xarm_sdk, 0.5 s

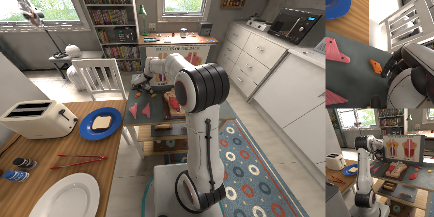R 681 229 834, 14 -18 -97, 52 85 -8, 28, tips 22 31 159, 24 99 156, 9 62 104, -14 57 93, -30 56 84. Base. Camera 20 150 1392, 66 -6 -75, -9 -100 0
arm.set_servo_cartesian([680.9, 229.4, 833.7, -175.0, 12.1, 149.5])
arm.set_gripper_position(175)
arm.move_thumb(22.2, 31.0, 158.9)
arm.move_index(23.6, 99.0, 156.0)
arm.move_middle(8.8, 61.9, 104.2)
arm.move_ring(-14.2, 57.3, 92.5)
arm.move_little(-30.3, 55.7, 83.6)
base.move(0.0, 0.0, 0.0)

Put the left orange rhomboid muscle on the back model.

arm.set_servo_cartesian([716.0, 287.3, 806.8, -174.3, 15.5, 166.8])
arm.set_gripper_position(171)
arm.move_thumb(23.6, 32.6, 154.7)
arm.move_index(23.2, 101.4, 156.6)
arm.move_middle(8.8, 61.5, 106.0)
arm.move_ring(-13.8, 57.3, 94.2)
arm.move_little(-30.0, 55.6, 85.3)
